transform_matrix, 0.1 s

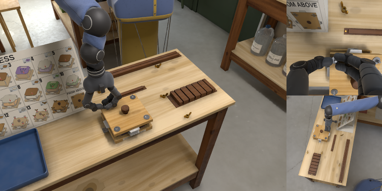R 905 -331 926, -1 2 -100, -25 97 2, 3, tips 0 -15 158, 15 8 158, -15 14 161. Base. Camera 1572 -300 1626, -70 14 -70, 20 98 0
matrix: -0.968 -0.250 -0.007 0.905 -0.250 0.968 0.021 -0.331 0.002 0.022 -1.000 0.926; gripper: 0.003; thumb: 0.000 -0.015 0.158; index: 0.015 0.008 0.158; middle: -0.015 0.014 0.161
base: 0.000 0.000 0.000

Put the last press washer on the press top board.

matrix: -0.968 -0.250 -0.007 0.905 -0.250 0.968 0.020 -0.331 0.002 0.021 -1.000 0.925; gripper: 0.000; thumb: 0.000 -0.012 0.157; index: 0.015 0.010 0.159; middle: -0.015 0.009 0.158
